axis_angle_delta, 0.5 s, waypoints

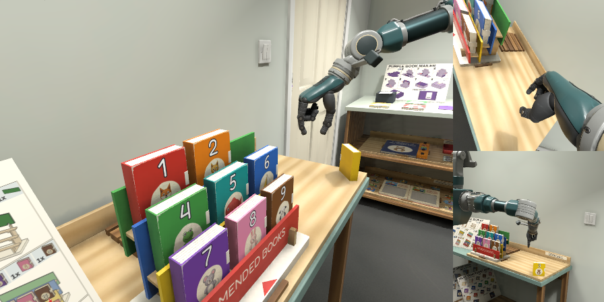R 440 -301 189, 0 4 -100, 82 58 2, 20, tips 15 22 124, 15 71 126, 7 44 74, -10 40 66, -21 39 60. Base. Camera 219 344 373, 59 -74 -34, -79 -61 -5

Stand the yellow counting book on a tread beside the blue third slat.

position: -6.5 -13.6 -4.9; rotation: -0.57 -0.65 -0.50 2.8; gripper: 2.1; thumb: 0.0 0.0 0.0; index: 0.0 0.0 0.0; middle: 0.0 0.0 0.0; ring: 0.0 0.0 0.0; little: 0.0 0.0 0.0
base: 0.0 0.0 0.0
